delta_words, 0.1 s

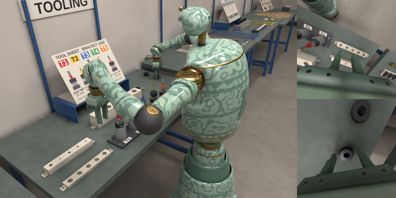R 37 757 1762, -1 100 0, 16 0 99, 64. L -209 537 824, 0 100 0, -42 0 -91, 30. Base. Camera 1602, -2 48 88, 100 4 0

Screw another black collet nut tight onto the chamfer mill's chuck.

R left 1 down 1 tipaway 0 L right 0 B500500500
